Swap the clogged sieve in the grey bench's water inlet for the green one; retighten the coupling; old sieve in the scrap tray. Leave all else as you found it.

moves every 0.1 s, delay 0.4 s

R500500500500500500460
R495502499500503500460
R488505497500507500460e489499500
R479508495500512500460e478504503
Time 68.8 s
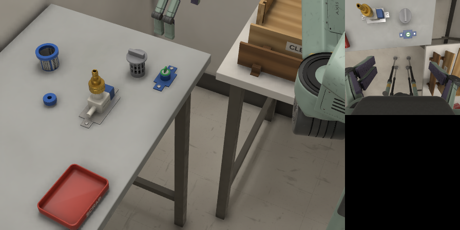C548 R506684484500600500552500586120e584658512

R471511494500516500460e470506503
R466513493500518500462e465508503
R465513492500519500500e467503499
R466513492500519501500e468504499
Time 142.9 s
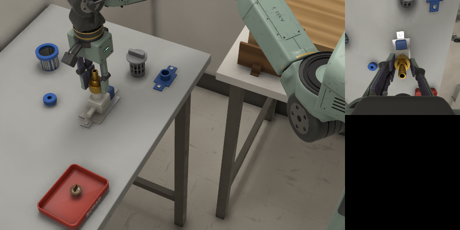C548 R457722473500600500573500431035e539672509

R499500501500558500500e499501500
R499500501500558500500
R499500501500558500500e497502500
R499500501500558500500e499501500
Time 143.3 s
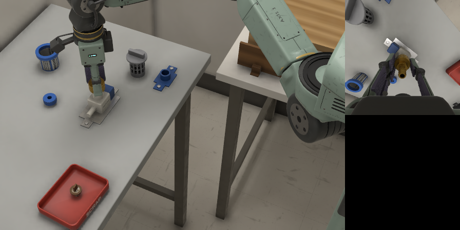C548 R457722473500600500500500400035e539672510

R500500501500559500500e499503501
R500500501500559500500e499501500
R500500501500557500500
R500500501500547499500e499499499
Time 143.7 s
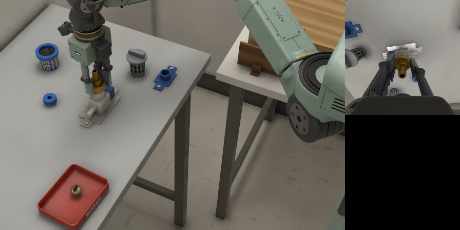C548 R457722473500600500427500432035e538672510

R500500501500537499500e498505501
R500500501500528499500
R500500501501523499500
R500500501501517500500
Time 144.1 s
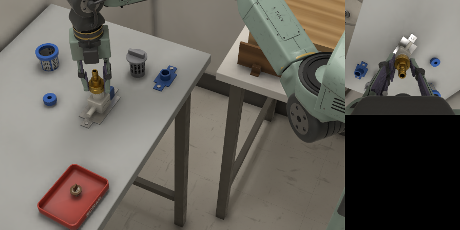C548 R457722473500600500400500503035e539672509

R500500500500514500500
R500500500500509500500
hold
hold
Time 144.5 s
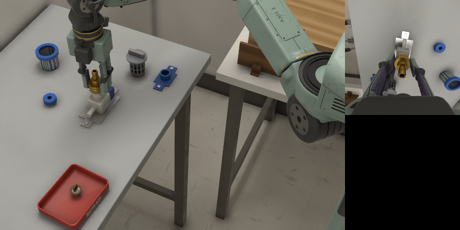C548 R457722473500600500406500535035e539671509

R499500500500501500512
hold
hold
hold
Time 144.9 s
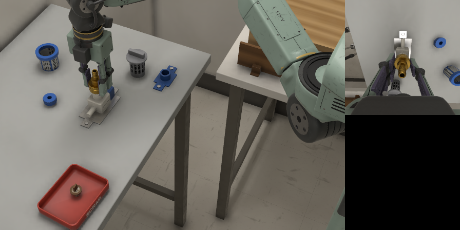C548 R457722473500600500409500542035e539671509

hold
hold
R500499500500500500540
R500493500500500500540
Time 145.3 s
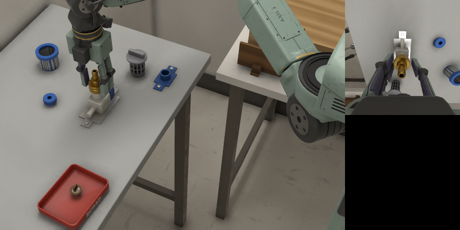C548 R456722473500600500409500542047e539671509

R500484500500500500540
R500472500500500500540e500492496
R501463500500500500540
R502456499500500500536
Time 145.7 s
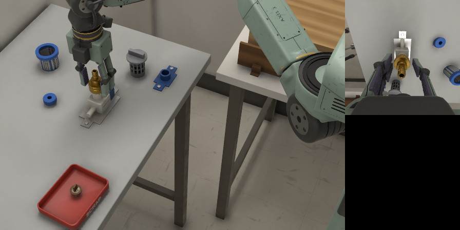C548 R456721473500600500409500542057e539670509

R506455498
R518462494
R532470491
R539481490
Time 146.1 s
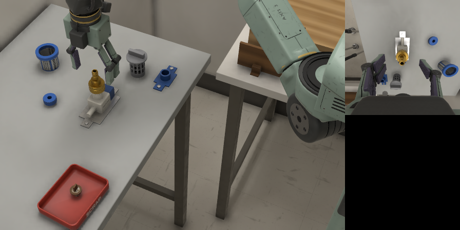C548 R457707473500600500409500543092e539665506

R539487489
R530493491
R520496494
R510499497e505502503
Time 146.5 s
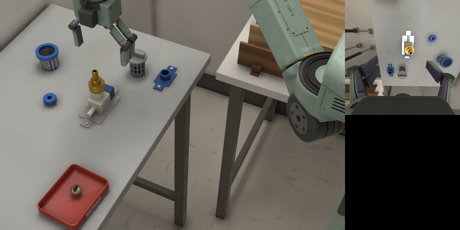C548 R468693470500600500409500542110e547658505

R504500499
hold
hold
hold
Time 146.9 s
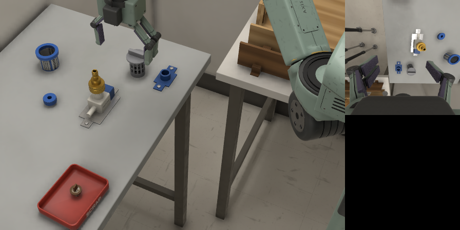C548 R477691467500600500409500543110e554656507

hold
hold
hold
hold
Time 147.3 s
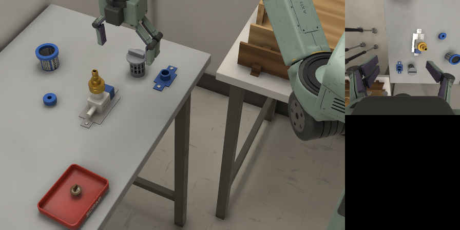C548 R477691467500600500409500542110e553657507

hold
hold
hold
hold
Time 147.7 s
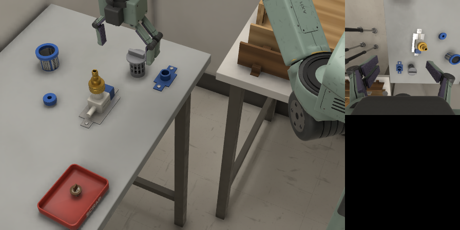C548 R477691467500600500409500542110e553657507

hold
hold
hold
hold
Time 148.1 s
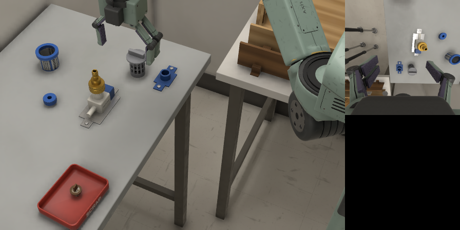C548 R477691467500600500409500542110e553657507

done
